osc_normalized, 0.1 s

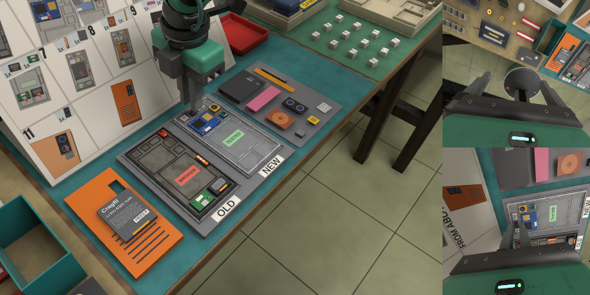R 573 -246 48, -1 0 -100, -97 22 1, 14. L 499 183 234, 0 0 -100, 0 -100 0, 110. Camera 306 128 467, 31 -56 -77, -87 -49 1

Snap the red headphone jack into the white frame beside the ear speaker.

[0.007, 0.022, 0.003, 0.001, 0.001, 0.135, 0.68, 0.000, 0.000, 0.000, 0.000, 0.000, 0.000, -1.00]
